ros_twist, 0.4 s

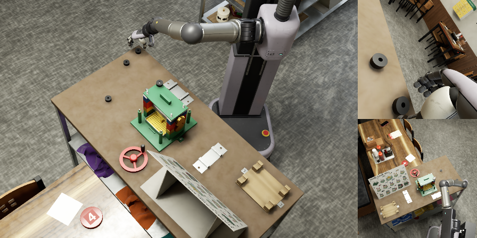R -49 -631 46, 0 0 -100, -34 -94 0, 54, tips 12 6 104, 18 72 105, 3 73 105, -10 73 102. Base. Camera 1411 -588 1646, -54 7 -84, 5 100 6

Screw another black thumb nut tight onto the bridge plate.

twist: {linear: {x: 0.001, y: 0.006, z: -0.057}, angular: {x: 0.00, y: 0.00, z: -0.02}}
gripper: {position: 0.054}
thumb: {thumb_x: 0.000, thumb_y: 0.000, thumb_z: 0.000}
index: {index_x: 0.000, index_y: 0.000, index_z: 0.000}
middle: {middle_x: 0.000, middle_y: 0.000, middle_z: 0.000}
ring: {ring_x: 0.000, ring_y: 0.000, ring_z: 0.000}
cmd_vel: {linear: {x: 0.000, y: 0.000}, angular: {z: 0.000}}
